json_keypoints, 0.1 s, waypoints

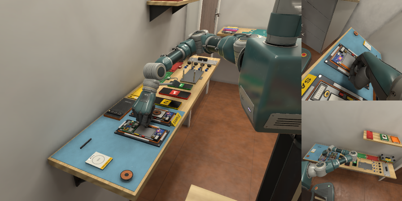R 414 -132 815, 0 -1 -100, 33 94 -1, 0, tips 17 42 106, 19 51 107, 6 45 63, -10 43 56, -22 42 51. Base. Camera 329 586 1325, 8 -87 -48, -100 -10 0
{"arm": {"points": [413.7, -131.0, 935.2, 410.7, -141.3, 815.3, 417.3, -122.4, 815.2], "thumb": [17.4, 42.4, 106.0], "index": [19.4, 51.4, 107.2], "middle": [6.4, 45.2, 62.6], "ring": [-10.3, 42.6, 55.8], "little": [-22.0, 42.0, 50.9]}, "base": [0.0, 0.0, 0.000]}

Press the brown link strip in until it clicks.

{"arm": {"points": [413.3, -131.0, 934.2, 410.5, -141.7, 814.3, 417.1, -122.8, 814.1], "thumb": [22.0, 66.3, 86.2], "index": [25.0, 29.0, 88.4], "middle": [6.4, 44.2, 63.7], "ring": [-10.2, 43.0, 55.2], "little": [-21.4, 41.2, 51.5]}, "base": [-0.2, -0.6, -0.001]}
